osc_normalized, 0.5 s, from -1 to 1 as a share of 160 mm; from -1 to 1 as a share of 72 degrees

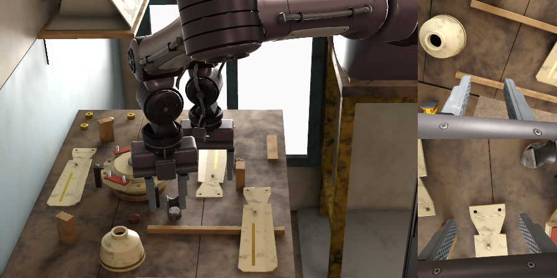R 383 -58 57, -1 0 -100, 100 0 -1, 80. L 441 167 142, 0 0 -100, -98 -19 0, 42. Base. Camera 286 1169 861, 7 -86 -50, -100 -6 -3

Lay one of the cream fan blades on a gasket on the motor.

[0.000, -0.007, -0.051, 0.000, 0.000, 0.000, -0.46, 0.000, 0.000, 0.000, 0.000, 0.000, 0.000, 0.23, 0.000, 0.000, 0.000]
